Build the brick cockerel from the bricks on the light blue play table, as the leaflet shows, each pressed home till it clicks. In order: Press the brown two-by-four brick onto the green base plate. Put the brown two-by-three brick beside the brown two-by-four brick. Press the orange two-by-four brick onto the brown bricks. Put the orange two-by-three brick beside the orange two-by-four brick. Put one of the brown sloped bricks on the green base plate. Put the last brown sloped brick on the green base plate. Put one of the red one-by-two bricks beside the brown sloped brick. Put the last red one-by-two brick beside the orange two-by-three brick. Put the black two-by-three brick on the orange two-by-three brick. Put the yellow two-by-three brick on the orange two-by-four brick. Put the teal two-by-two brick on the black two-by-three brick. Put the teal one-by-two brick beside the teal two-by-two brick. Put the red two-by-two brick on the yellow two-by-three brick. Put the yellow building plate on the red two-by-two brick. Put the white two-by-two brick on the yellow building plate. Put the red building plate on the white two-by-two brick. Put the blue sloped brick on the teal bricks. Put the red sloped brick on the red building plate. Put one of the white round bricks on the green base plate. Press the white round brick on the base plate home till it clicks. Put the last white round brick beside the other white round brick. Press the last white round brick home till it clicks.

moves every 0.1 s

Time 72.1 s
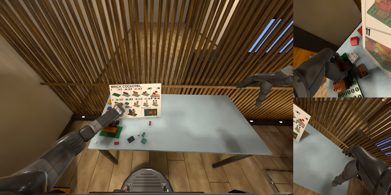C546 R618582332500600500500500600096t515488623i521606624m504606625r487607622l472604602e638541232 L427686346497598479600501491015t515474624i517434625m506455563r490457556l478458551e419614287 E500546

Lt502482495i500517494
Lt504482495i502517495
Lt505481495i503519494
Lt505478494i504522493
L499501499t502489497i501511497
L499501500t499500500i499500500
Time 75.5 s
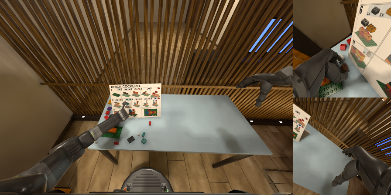C546 R619582332500600500500500600096t515488623i521606624m504606625r487607622l472604602e638541232 L439685358503598520599500485023t515480624i515427625m506457574r490460566l478461560e418618282 E500546

L499511499t500496500i500505500
L499506499i500505500
Lt500496500i500505500
L500500500
Lt501495499i501507498
Lt502481495i503521493m500500498r500500498l501499498
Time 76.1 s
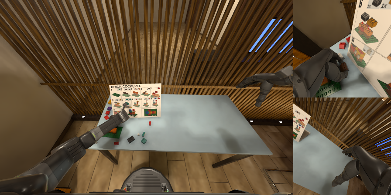C546 R619582332500600500500500600096t515488623i521606624m504606625r487607622l472604602e638541232 L439688358503598520599500485016t515476624i515432625m506457574r490460566l478461560e419619282 E500546

Lt503468488i505532486m500500497r500500497
L499495500t504465486i506533485m500500497r500500497l501499497
L499487499t504465486i505534485m500500497r500500497
L497478495501499501500m500500497r500500497l501500498e487495499
L494472487502499502500t504469488i505531486m500500497r500500497l500500498e480494494
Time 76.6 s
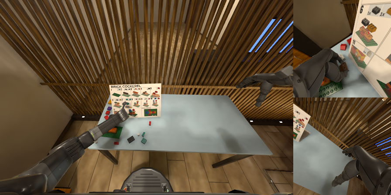C546 R619582332500600500500500600096t515488623i521606624m504606625r487607622l472604602e638541232 L438683357503598521599500486013t515474624i516434625m506457570r490460562l479460556e417618281 E500546

L489468476504500504500t503474491i504527489m500500497r500500497l500500498e472496486
L485467465506500505500t503480494i503521493m500500497l500500498e466497477
L483471459508500506500t502485496i503516495m500500497r500499497l500499498e466497472
L482478457508500506500t501489498i502512497m500500497l500499498e469496471
L483490460508499506500t501491498i502510498m500499498l500499498e475497472
